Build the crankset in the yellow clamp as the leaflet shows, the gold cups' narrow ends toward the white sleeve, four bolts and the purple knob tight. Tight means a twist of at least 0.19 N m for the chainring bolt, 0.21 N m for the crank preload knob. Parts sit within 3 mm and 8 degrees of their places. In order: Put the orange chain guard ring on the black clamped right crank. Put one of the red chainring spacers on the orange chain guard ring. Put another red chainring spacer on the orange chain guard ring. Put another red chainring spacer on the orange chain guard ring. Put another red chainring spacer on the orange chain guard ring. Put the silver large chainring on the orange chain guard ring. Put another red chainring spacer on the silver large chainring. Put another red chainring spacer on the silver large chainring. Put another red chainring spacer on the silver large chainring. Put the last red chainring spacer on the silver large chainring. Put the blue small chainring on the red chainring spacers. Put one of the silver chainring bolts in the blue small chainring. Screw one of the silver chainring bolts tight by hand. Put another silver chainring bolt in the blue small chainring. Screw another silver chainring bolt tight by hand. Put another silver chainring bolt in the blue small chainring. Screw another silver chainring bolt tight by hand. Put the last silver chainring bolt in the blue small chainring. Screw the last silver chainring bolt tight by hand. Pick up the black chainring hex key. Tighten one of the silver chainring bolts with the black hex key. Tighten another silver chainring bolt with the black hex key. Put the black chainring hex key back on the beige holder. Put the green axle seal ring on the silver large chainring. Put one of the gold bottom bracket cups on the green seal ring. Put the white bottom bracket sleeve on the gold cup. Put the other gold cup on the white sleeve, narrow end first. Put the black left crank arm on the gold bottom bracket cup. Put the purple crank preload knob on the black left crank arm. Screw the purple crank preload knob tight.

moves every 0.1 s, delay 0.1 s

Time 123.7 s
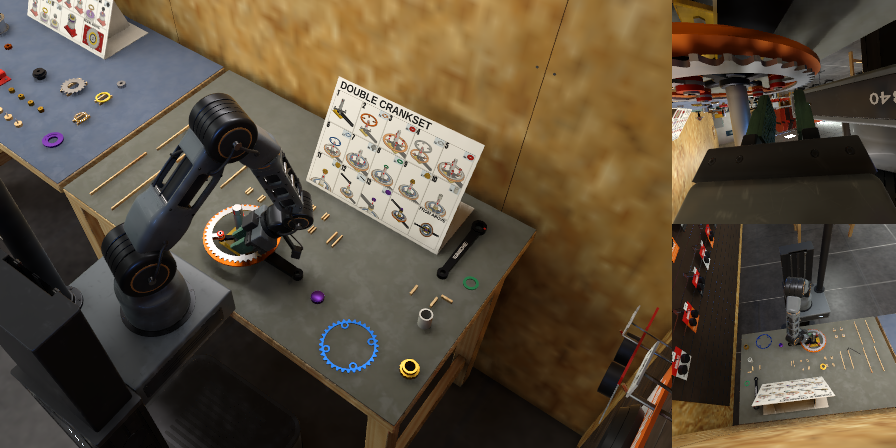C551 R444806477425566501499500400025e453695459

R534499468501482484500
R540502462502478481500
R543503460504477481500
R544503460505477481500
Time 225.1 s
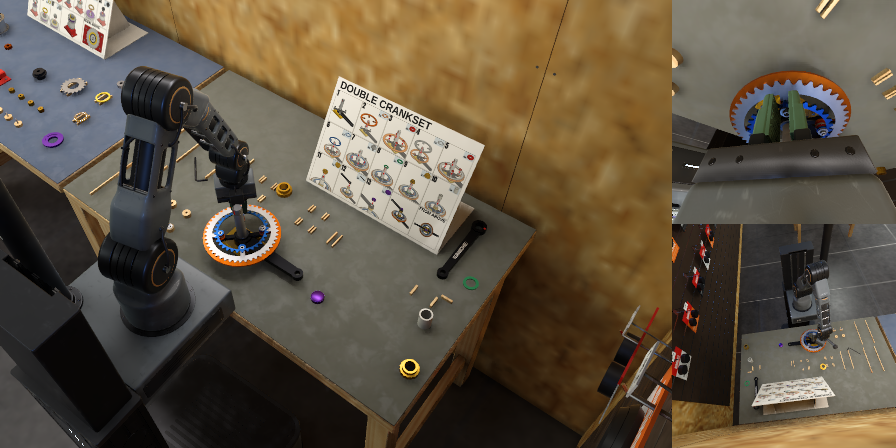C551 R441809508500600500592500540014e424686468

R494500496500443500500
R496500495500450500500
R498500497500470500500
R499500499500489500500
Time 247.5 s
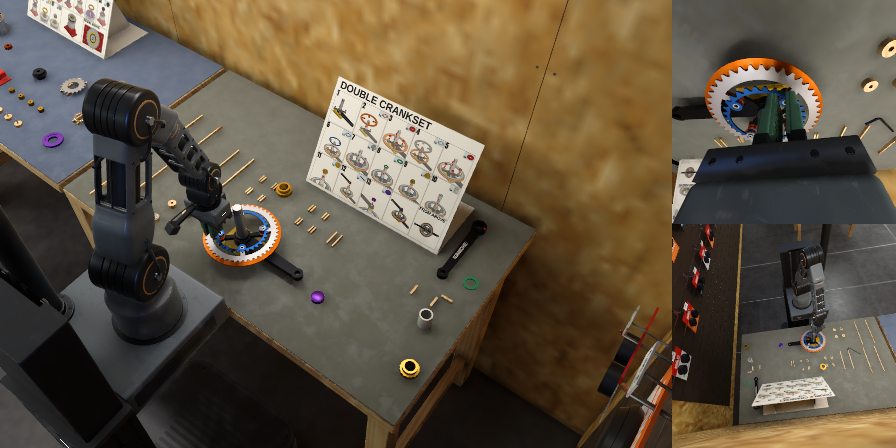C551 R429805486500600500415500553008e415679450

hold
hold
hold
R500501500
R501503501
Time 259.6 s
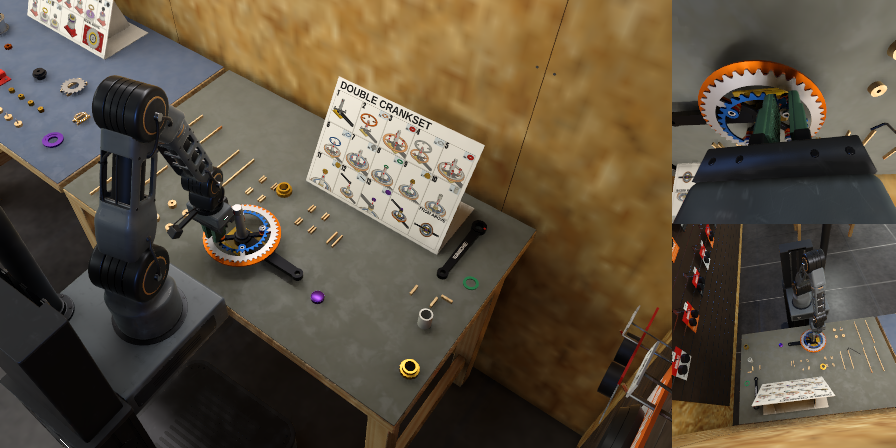C551 R430809487500600500416500555014e417681455

R497500504500542500500
R497500506500551500500
R498500507500555500500
R499500507500557500500
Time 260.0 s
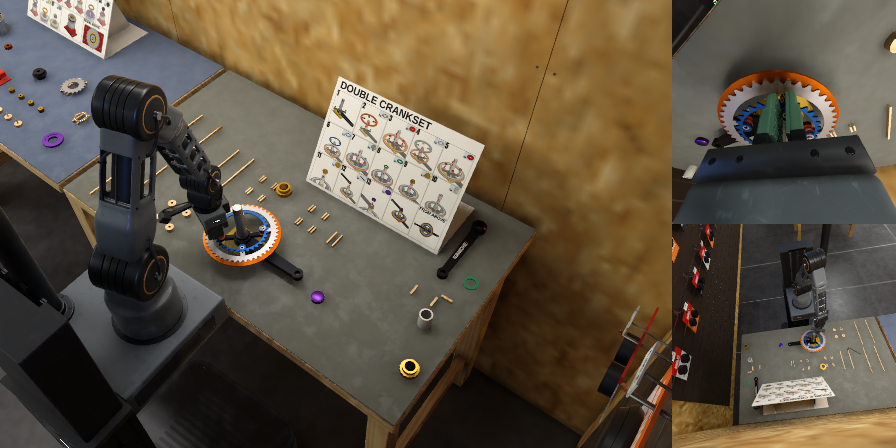C551 R428809489500600500467500595008e416681456

R500500507501557500500
R501500507501557500500
R503500506500554500500
R503500505500547500500
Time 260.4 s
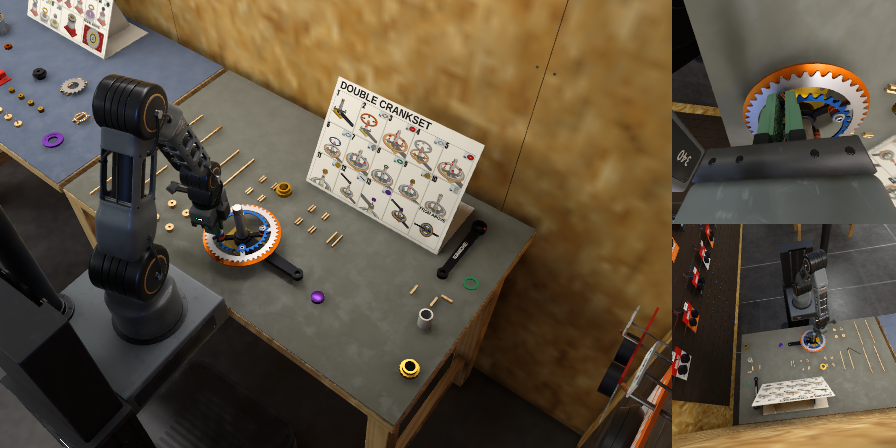C551 R428809492500600500547500588007e416682457

R502500503500529500500
hold
hold
hold
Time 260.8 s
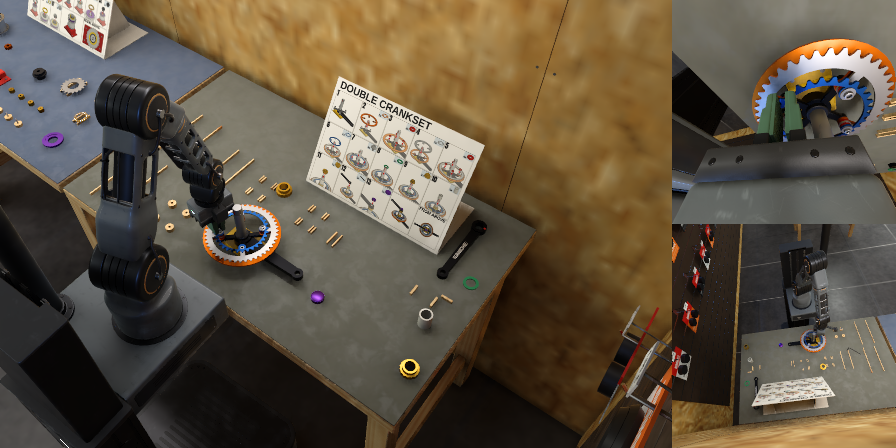C551 R429809493500600500575500567007e417682458

R500500501501500500510
R500500500501497500506
R499500499500485500500
R498500497500472500500
R497500495500458500500
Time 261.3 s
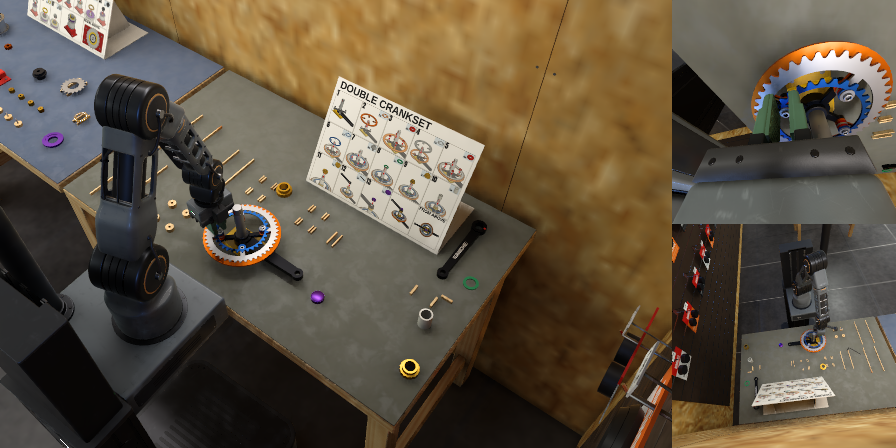C551 R429809492500600500564500577014e416682457

R497500494500449500500
R498500493500444500500
R500500493500443500500
R502499493500443500500
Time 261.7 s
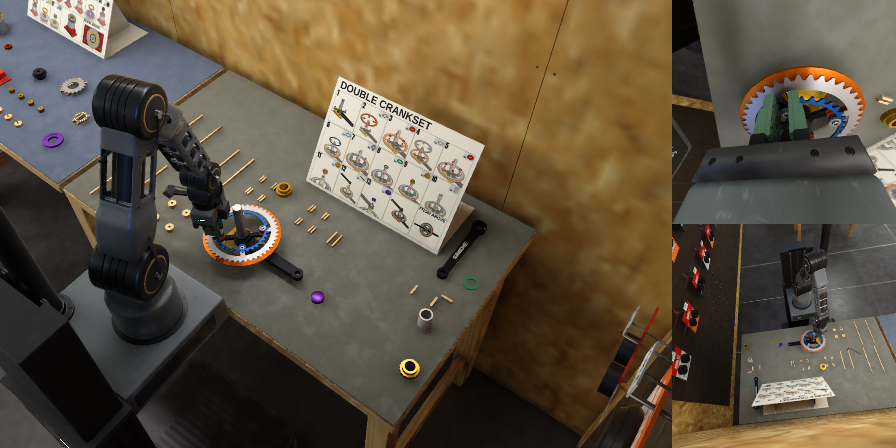C551 R428809490500600500496500600013e416681456

R503500493500444500500
R503500494500447500500
R504500496500453500500
R503500498500471500500
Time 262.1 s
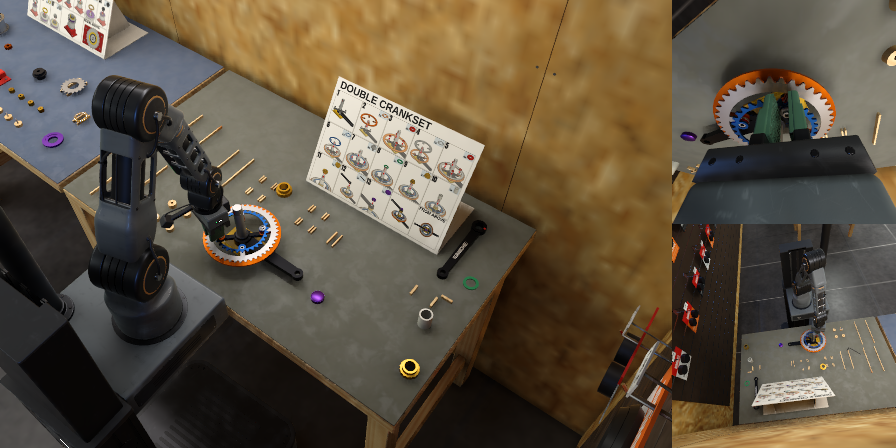C551 R429809487500600500426500567013e417681455

R501500499500489500500
hold
hold
R500500500500500500486
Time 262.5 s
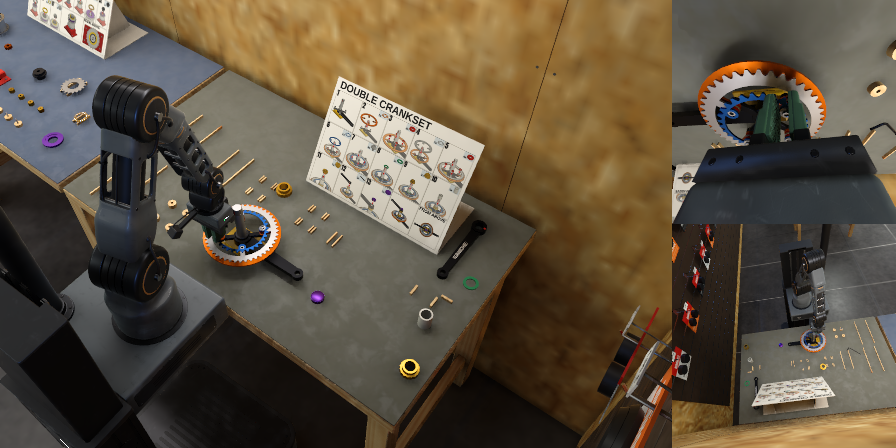C551 R430809487500600500415500553013e417681455

R500500500500503500500
R499500501500515500500
R498500502500528500500
R497500504500542500500
R497500505500551500500
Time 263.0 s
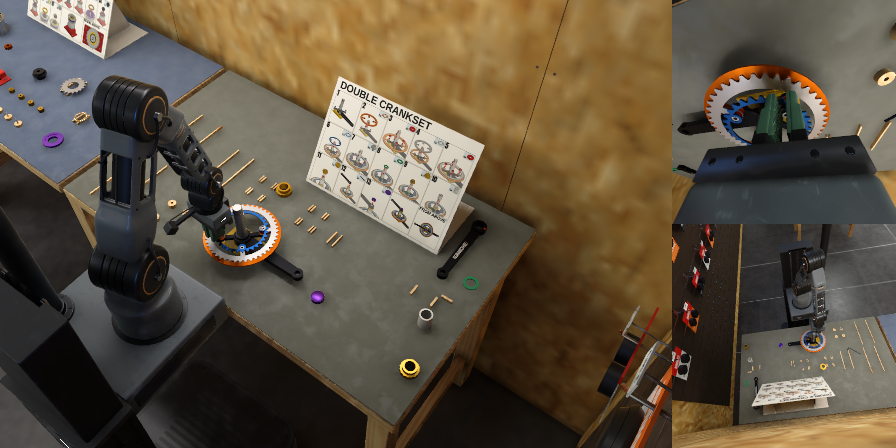C551 R429809487500600500434500575008e416681455

R498500507500556500500
R499500507500557500500
R501500507500557500500
R502500507500557500500
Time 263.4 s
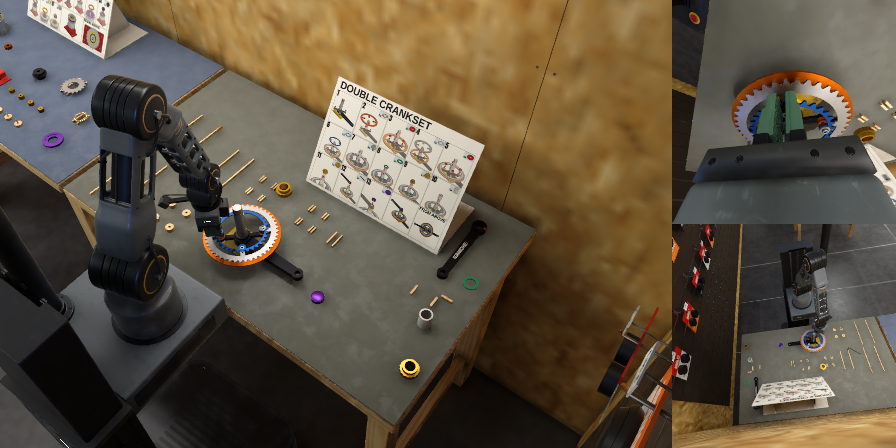C551 R428809490500600500508500600008e416682457

R503500506500554500500
R504500505501547500500
R503500503501529500500
R501500501500511500500
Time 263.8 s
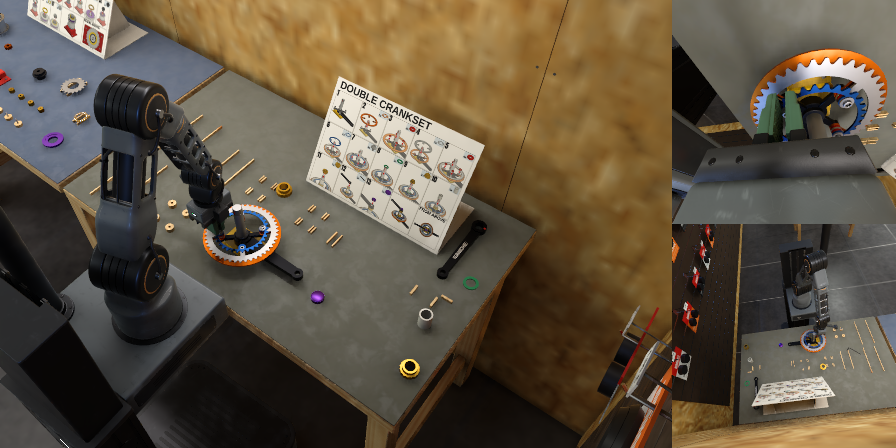C551 R429809492500600500568500574008e416682458

hold
hold
R500500500500500500510
R500500500500497500506
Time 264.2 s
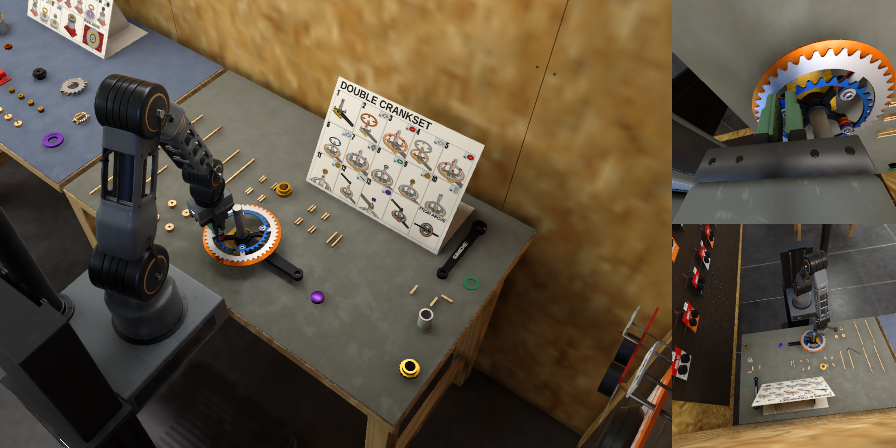C551 R429809493500600500575500567008e417682458

R499500499500485500500
R498500497500471500500
R497500495500458500500
R497500494500449500500
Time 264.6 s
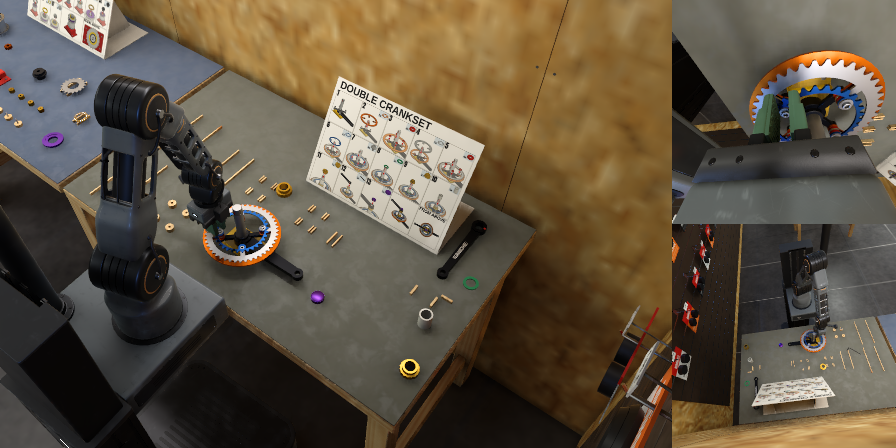C551 R428809492500600500553500585014e416682458

R499500493500445500500
R500500493500443500500
R501500493500443500500
R503500493500444500500
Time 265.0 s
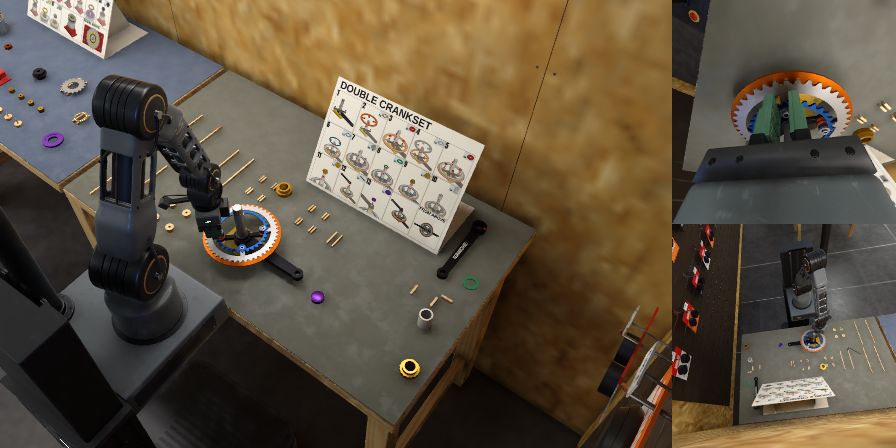C551 R428809489500600500465500594014e416681456

R504500494500447500500
R504500496500453500500
R503500498500470500500
R501500499
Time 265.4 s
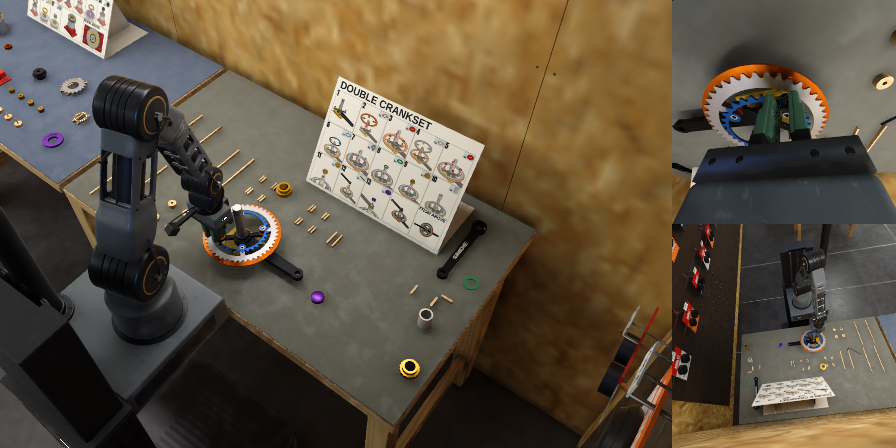C551 R429809487500600500418500557014e417681455

hold
hold
R500500500500500500486
R500500500500503500500
R499500501500515500500
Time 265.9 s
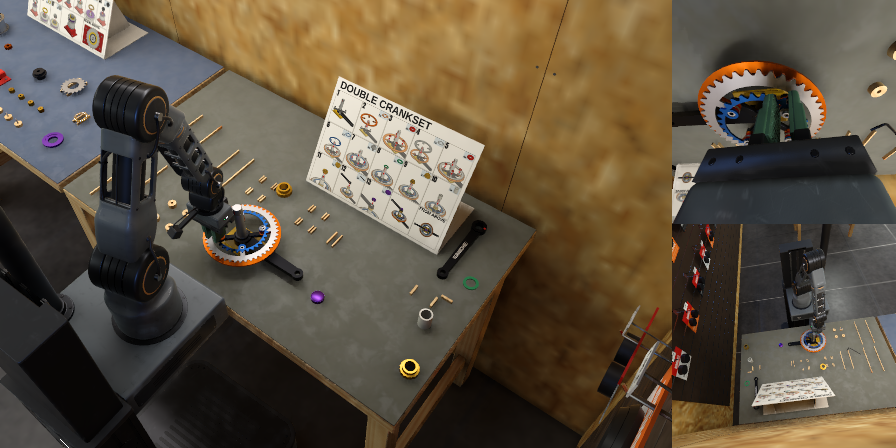C551 R430809487500600500415500553014e417681455

R497500503500529500500
R497500504500542500500
R497500506500551500500
R498500507500555500500
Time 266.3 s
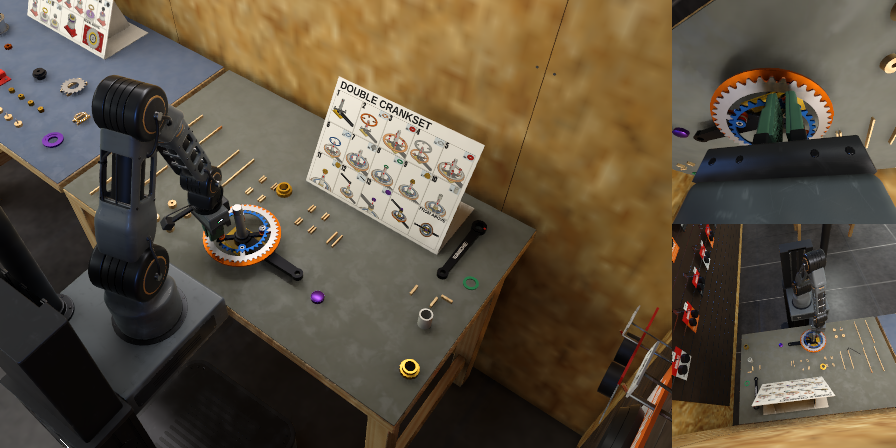C551 R428809488500600500449500586008e416681456

R499500507500557500500
R501500507500557500500
R502500507501557500500
R503500506501554500500
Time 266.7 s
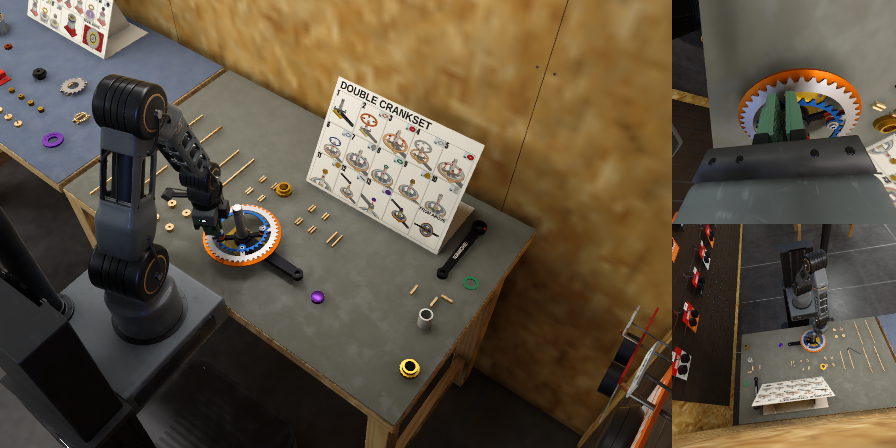C551 R428809491500600500528500596008e416682457

R504500505500547500500
R503499503500529500500
hold
hold
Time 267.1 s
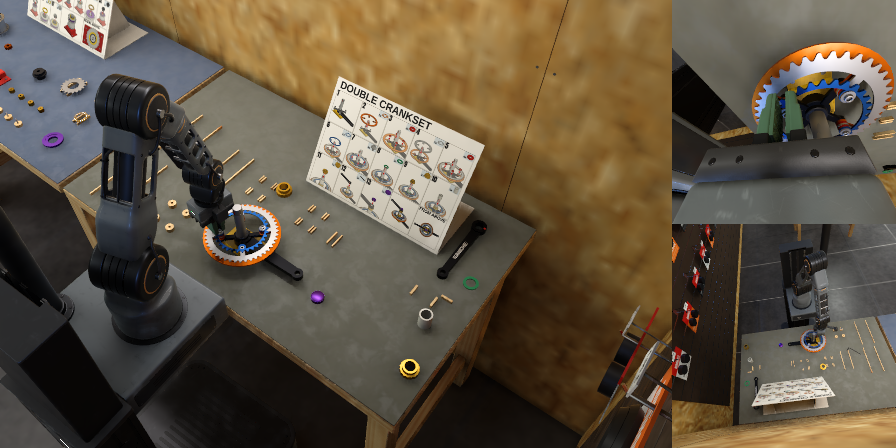C551 R429809493500600500574500568008e417682458

R501499500500500500500
hold
hold
R501500500500499500510
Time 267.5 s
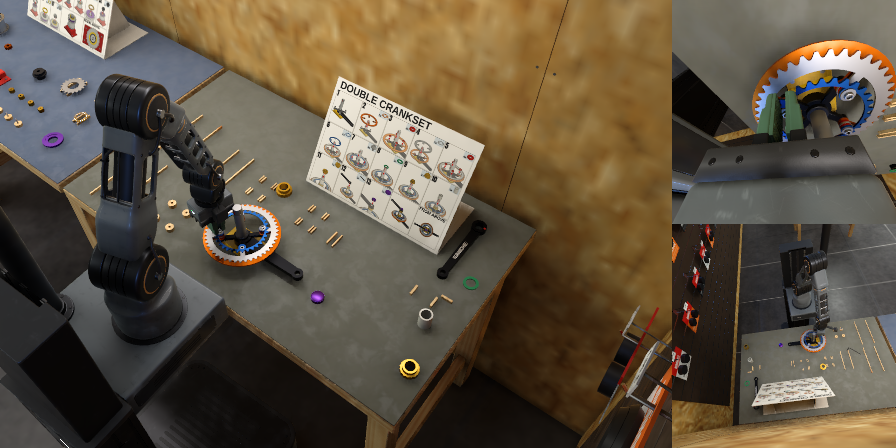C551 R429809493499600500575500566008e417682458

R500500500500497499506
R499500499500485499500
R498500497500471500500
R497500495500458500500
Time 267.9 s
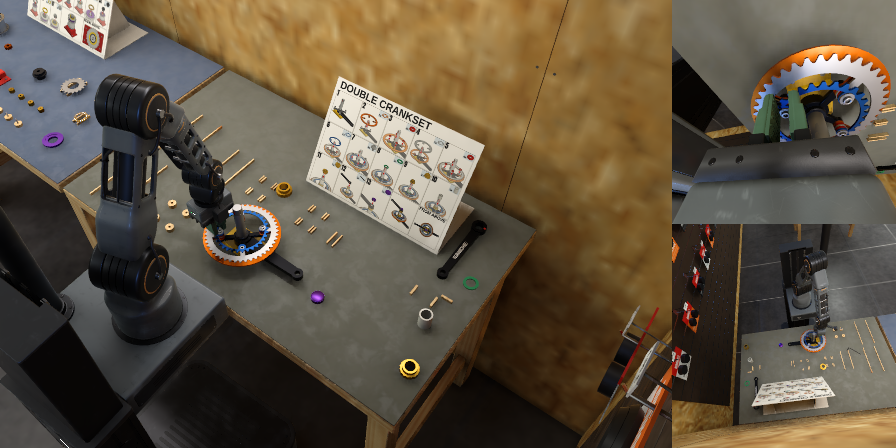C551 R429809492500600500559500581014e416682458

R498499494500449500500
R499500493500444500500
R500500492500443500500
R501500493500443500500
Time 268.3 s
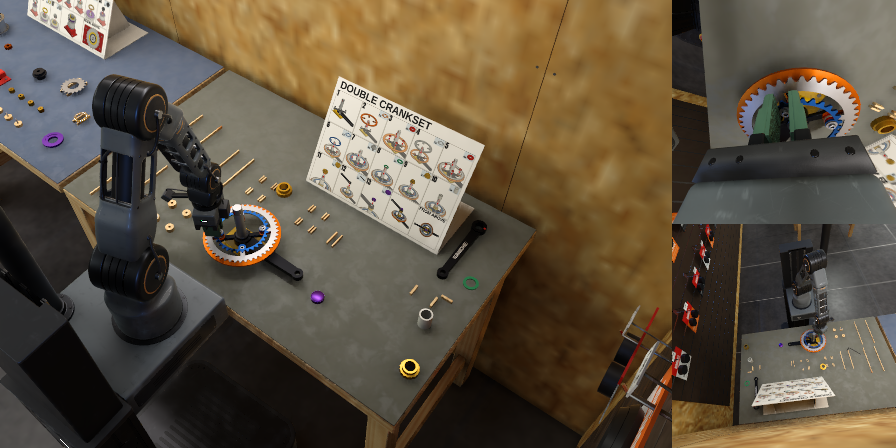C551 R428809489500600500485500599014e416682456

R502500493500444500500
R504500494500446500500
R504500495500453500500
R503500498500471500500
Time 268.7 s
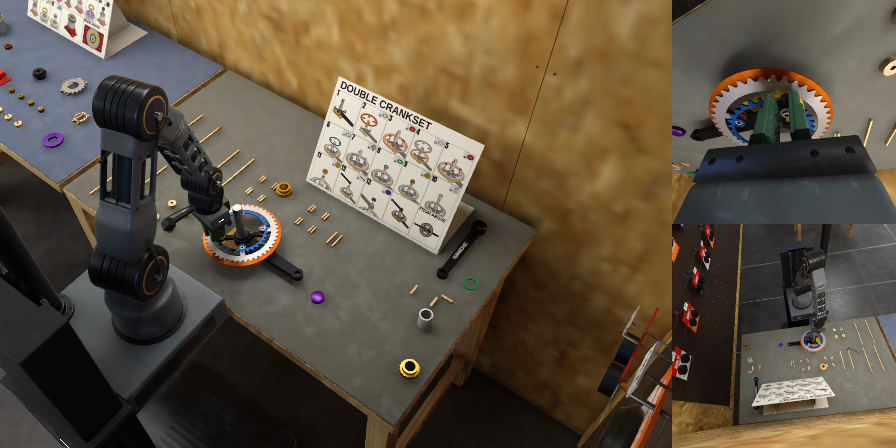C551 R429809487499600500421500561014e417681455

hold
R500500500500498500500
hold
hold
